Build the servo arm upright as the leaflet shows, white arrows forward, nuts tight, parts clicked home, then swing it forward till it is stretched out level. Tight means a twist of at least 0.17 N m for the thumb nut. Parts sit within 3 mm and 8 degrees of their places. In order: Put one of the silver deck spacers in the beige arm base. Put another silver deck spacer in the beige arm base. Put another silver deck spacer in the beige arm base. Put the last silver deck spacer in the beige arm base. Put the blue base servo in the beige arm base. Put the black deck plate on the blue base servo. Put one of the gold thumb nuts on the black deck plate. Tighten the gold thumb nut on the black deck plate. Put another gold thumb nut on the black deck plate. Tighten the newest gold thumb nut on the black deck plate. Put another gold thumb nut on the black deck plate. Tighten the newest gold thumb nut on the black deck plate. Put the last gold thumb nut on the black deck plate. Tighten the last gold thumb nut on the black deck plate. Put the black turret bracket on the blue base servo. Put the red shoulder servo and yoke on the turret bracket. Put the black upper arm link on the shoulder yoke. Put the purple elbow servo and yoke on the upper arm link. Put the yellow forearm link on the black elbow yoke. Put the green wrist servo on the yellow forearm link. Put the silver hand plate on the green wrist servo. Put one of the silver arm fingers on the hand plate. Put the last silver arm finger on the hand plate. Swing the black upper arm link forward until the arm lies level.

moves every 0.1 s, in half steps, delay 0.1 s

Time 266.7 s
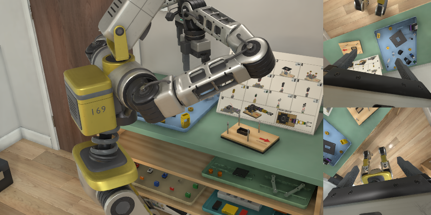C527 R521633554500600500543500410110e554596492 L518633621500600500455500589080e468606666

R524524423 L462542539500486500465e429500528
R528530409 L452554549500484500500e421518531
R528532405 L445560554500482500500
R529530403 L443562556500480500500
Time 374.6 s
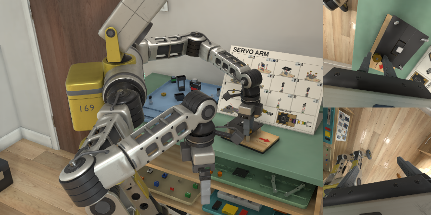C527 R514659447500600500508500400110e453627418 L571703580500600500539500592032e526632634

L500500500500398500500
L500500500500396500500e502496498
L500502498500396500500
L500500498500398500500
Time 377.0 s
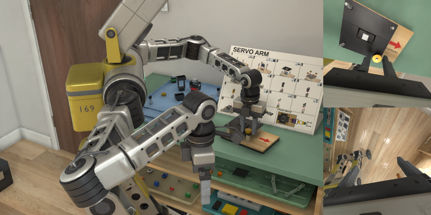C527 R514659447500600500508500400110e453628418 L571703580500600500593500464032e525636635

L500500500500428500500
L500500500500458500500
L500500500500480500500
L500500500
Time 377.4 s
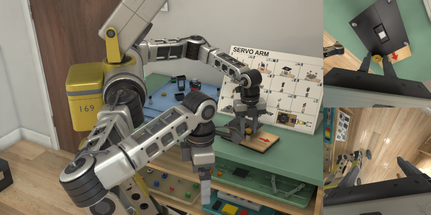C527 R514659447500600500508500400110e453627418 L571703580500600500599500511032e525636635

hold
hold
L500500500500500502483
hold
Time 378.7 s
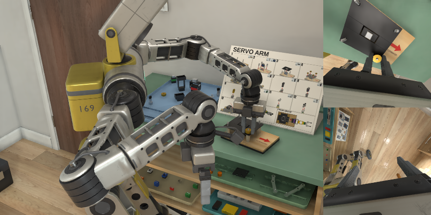C527 R514659447500600500508500400110e453627418 L571703580500600500581500442022e526636634

L500500500500600500500
L500500500500602500500
L500500500500602500500
L500500500500600500500
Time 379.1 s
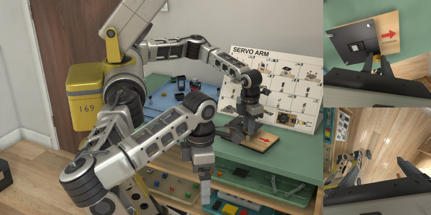C527 R514659447500600500508500400110e453627418 L571704580500600500517500401022e526635634

L500500500500600500500e502490498
L500500500500600500500
L500500500500600500500
L500500500500602500500
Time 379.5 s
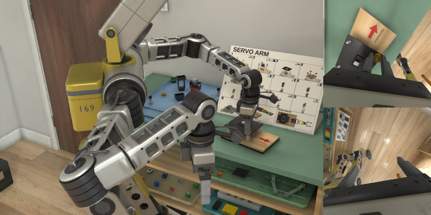C527 R514659447500600500508500400110e453627418 L571704580500600500444500417022e526634634

L500500500500602500500
L500500500500600500500
L500500500500600500500
L500500500500600500500
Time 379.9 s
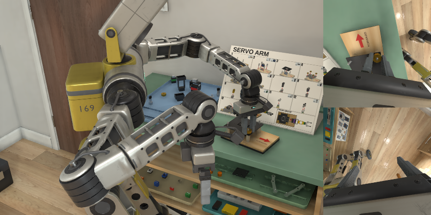C527 R514659447500600500508500400110e453627418 L571704580500600500402500480022e526633634

L500500500500600500500
L500500500500586500500
L500500500500558500500
L500500500500530500500
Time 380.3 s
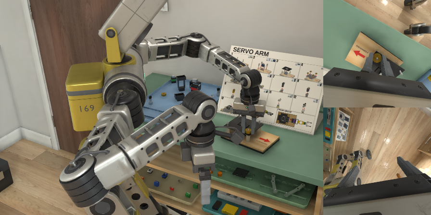C527 R514659447500600500508500400110e453627418 L571704580500600500411500546022e526633634

L500500500500512500500
hold
hold
L500500500500524500500
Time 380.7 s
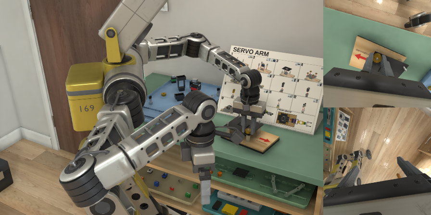C527 R514659447500600500508500400110e453627418 L571704580500600500415500553022e526633635

L500500500500546500500
L500500500500548500500
L500500500500538500500
L500500500500522500500
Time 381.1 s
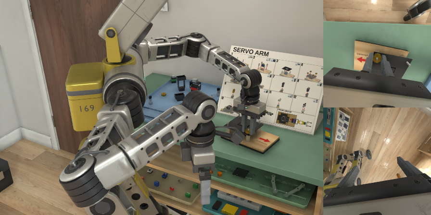C527 R514659447500600500508500400110e453627418 L571704580500600500434500575022e526633635

hold
L500500500500504500500
hold
L500500500500502500515
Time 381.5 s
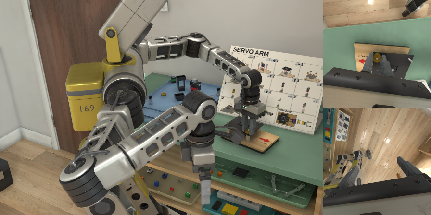C527 R514659447500600500508500400110e453627418 L571704580500600500438500579022e526633635

hold
hold
hold
L500498500
L500488500
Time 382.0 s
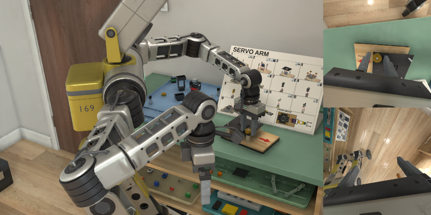C527 R514659447500600500508500400110e453627418 L571703580500600500439500579037e526633635

L500474502
L495460507500494500500
L490454515500486500500
L482470526500476500500e486480528
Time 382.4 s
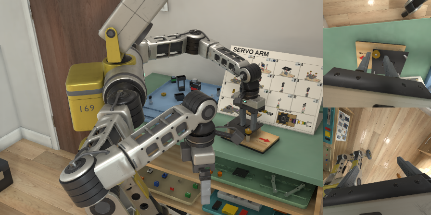C527 R514659447500600500508500400110e453627418 L570696582501600500435501576037e525629637

L477490535500468502503e481484536
L474500539500466502500e479494535
L474504541500466500500
L474502541500464500500
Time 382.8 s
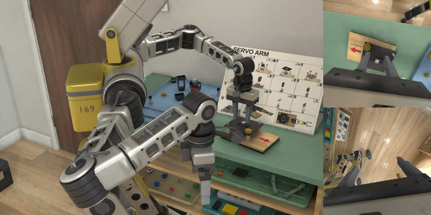C527 R514659447500600500508500400110e453628418 L564694590500600500418501557040e519627646

L474504541500464500500
L474504539500464500500
L474504539500464502500
L474502541500466502500
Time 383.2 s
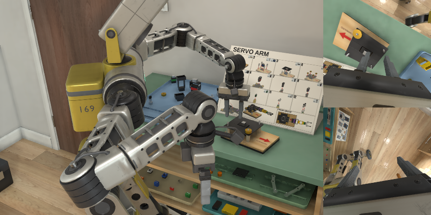C527 R514659447500600500508500400110e453628418 L558695599500600500405500532040e513628654

L474502541500466500500
L474502541500464500500
L474504539500464500500
L474504539502466500500
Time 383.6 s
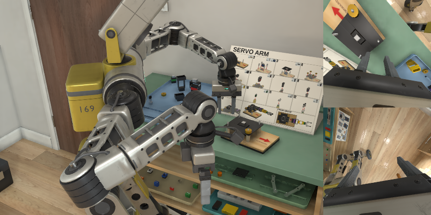C527 R514659447500600500508500400110e453628418 L552696608501600499400501505040e504628661

L474502541502466500500
L474502541500464500500
L472504540500464502500
L474504539500464502500
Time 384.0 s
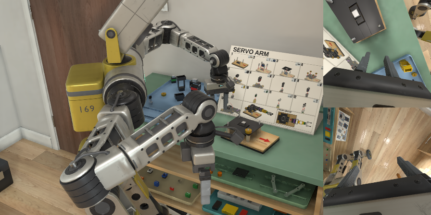C527 R514659447500600500508500400110e453628418 L546696617500600500403500477040e496628667

L474504539500464500500
L474504541500466500500e456492522
L474502541500466500500
L474502539500464500500
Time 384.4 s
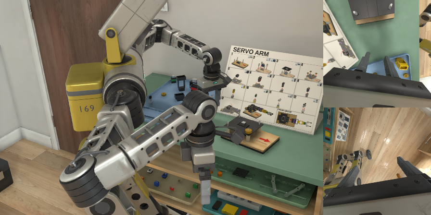C527 R514658447500600500508500400110e453627418 L541697624500600500411500455040e488628670

L474504539500464500500
L474504541500464500500
L474506541500466500500
L474510541500466500500
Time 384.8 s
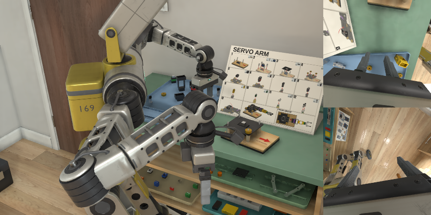C527 R514659447500600500508500400110e453627418 L534698634501600500429500430040e476628674

L474512539500464502500
L474514539500464502500
L474516541502464500500
L474518541502466500500
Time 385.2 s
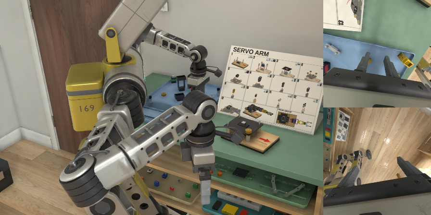C527 R514659447500600500508500400110e453627418 L528701643500600500451500413040e466628676

L474520539500466500500
L474518537500468500500
L479516533500472500500
L484516524500478500500
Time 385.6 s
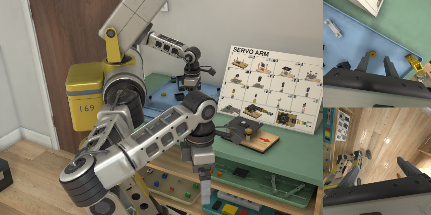C527 R514659447500600500508500400110e453627418 L523705650500600500471500404040e460628676

L490518515500486500500
L497516508
L500512502
L500508500
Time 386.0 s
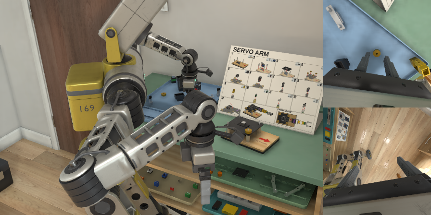C527 R514659447500600500508500400110e453627418 L522709653500600500480500402040e458628676

hold
hold
hold
L500510500
L500520500500504500500
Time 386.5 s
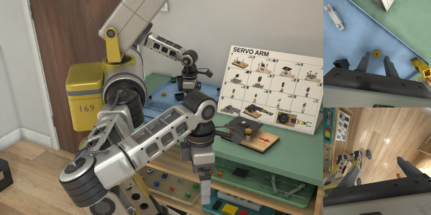C527 R514659447500600500508500400110e453627418 L522709653500600500480500402040e458628676

L500526502
L500526502
L500520500
L500512498
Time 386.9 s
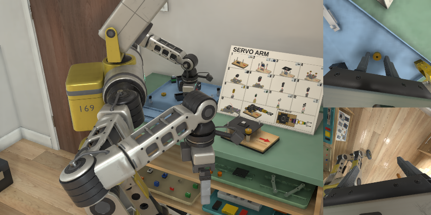C527 R514659447500600500508500400110e453627418 L521714654500600500478500402040e460629676

L500506500
L500504500
L500502500
hold
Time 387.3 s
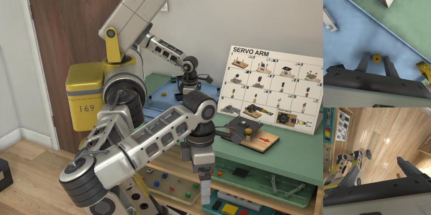C527 R514659447500600500508500400110e453627418 L522716653500600500478500402040e461629676

L500500500500500500471
hold
hold
hold
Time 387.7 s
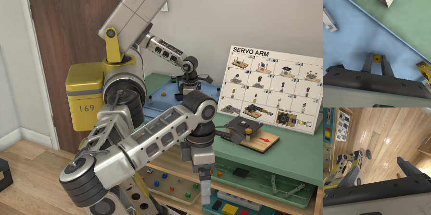C527 R514659447500600500508500400110e453627418 L522716653500600500478500402023e461629676

L500498500
L500484500
L502468498500498500500
L507454493500492500500
L517446484500486500500
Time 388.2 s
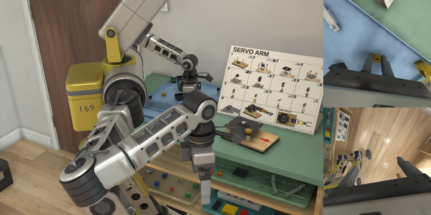C527 R514659447500600500508500400110e453627418 L522712653500600500480500402023e459628676

L528456474500476500500
L538474465500466502500
L540482462500464502500
L540484462500464500500
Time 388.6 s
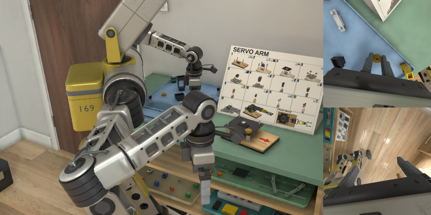C527 R514659447500600500508500400110e453627418 L529703647500600500500500400023e467629676

L540486462500462498500e554496492
L542486460500462500500
L542488460500464500500
L540490462500464500500
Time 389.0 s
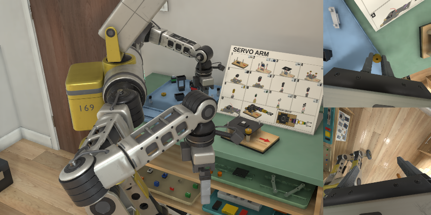C527 R514659447500600500508500400110e453627418 L538700638500600500529500404023e479628673

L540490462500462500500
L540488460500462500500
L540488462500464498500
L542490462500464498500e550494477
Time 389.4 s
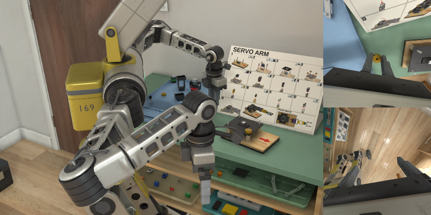C527 R514659447500600500508500400110e453627418 L547698629500600500555500416023e490629669

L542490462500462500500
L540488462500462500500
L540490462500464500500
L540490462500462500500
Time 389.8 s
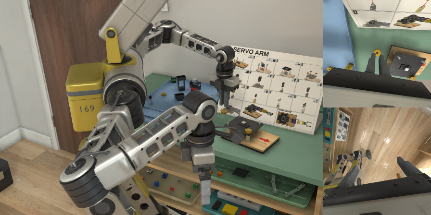C527 R514659447500600500508500400110e453628418 L555696622500600500574500433011e499628665

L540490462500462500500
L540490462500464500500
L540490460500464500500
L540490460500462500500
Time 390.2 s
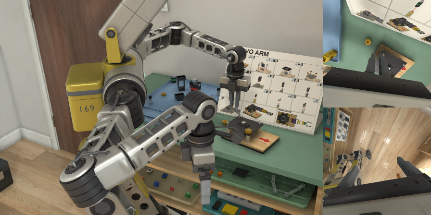C527 R514659447500600500508500400110e453627418 L565693612499600500592501460011e511628655

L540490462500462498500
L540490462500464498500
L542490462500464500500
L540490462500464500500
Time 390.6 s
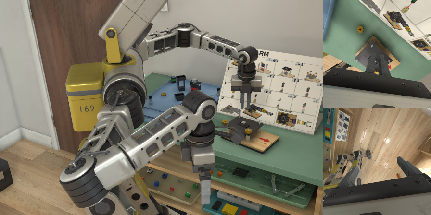C527 R514659447500600500508500400110e453627418 L574691604500600500599500488011e519628646

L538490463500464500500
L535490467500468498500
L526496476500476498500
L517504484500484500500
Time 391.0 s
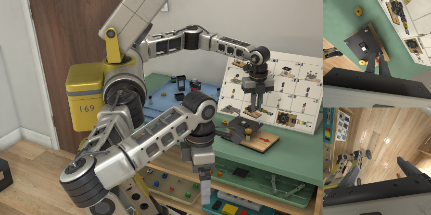C527 R514659447500600500508500400110e453627418 L583689596500600500599500514011e525627637

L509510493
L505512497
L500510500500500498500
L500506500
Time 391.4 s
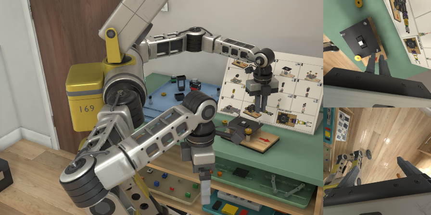C527 R514659447500600500508500400110e453627418 L584691594499600500598500519011e526628635

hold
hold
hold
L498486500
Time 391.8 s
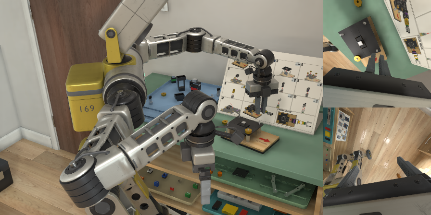C527 R514659447500600500508500400110e453627418 L584691594500600500598500519011e526629635

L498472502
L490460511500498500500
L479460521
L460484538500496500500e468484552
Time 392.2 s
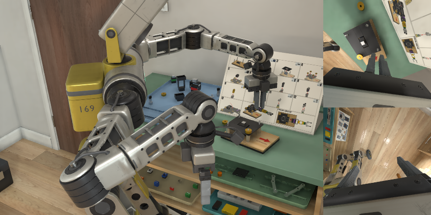C527 R514659447500600500508500400110e453627418 L582684597500600500598500519011e524625639

L444516552500494502529
L434536561498494502500
L432544565498494500500
L431544567500494500500
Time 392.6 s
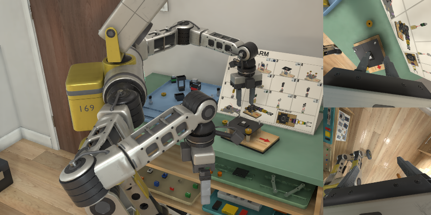C527 R514659447500600500508500400110e453627418 L568690610501600500597500524040e512626654

L432548563500494502500
L446560551500494502500
L460568536
L479560521
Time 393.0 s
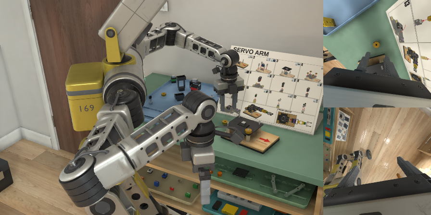C527 R514659447500600500508500400110e453627418 L556703621500600499596500528040e500631664

L493544509
L500528502
L500516498
L500508500
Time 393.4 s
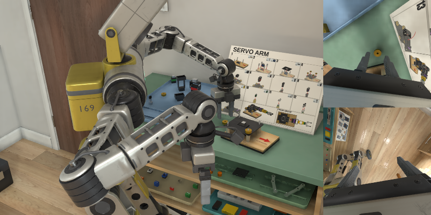C527 R514659447500600500508500400110e453627418 L555710622500600499596501528040e500634664

L500504500
hold
hold
hold
L502508502
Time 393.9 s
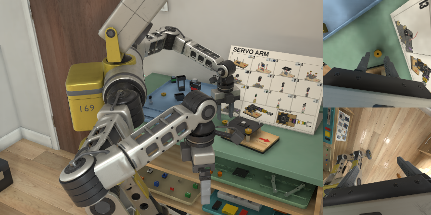C527 R514659447500600500508500400110e453627418 L555710622500600500596501528040e500634663

L502518502500502498500
L502526502500504498500
L500526500e507504495
L500520500
